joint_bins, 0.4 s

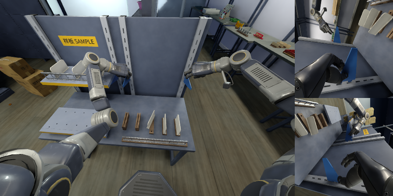R joints 48 90 -84 62 128 -57 -100, 660 -225 306, 59 9 -80, -4 100 8, 36, tips 15 22 124, 23 72 125, 7 73 125, -10 40 66, -22 39 60. L joints 3 60 21 61 33 -98 -109, 674 194 270, 60 -9 -80, 4 100 -8, 0, tips 15 -40 125, 24 -54 125, 6 -54 125, -10 -42 56, -22 -42 51. Torso joints 545. Base. Camera 114 6 685, 67 6 -74, 8 -100 0

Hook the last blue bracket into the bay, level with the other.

128 128 128 128 128 128 128 94 128 128 128 128 128 128 128 128 128 128 128 128 128 128 128 129 131 126 122 126 129 128 0 128 128 128 128 128 128 128 128 128 128 128 128 128 128 128 128 128 128 128
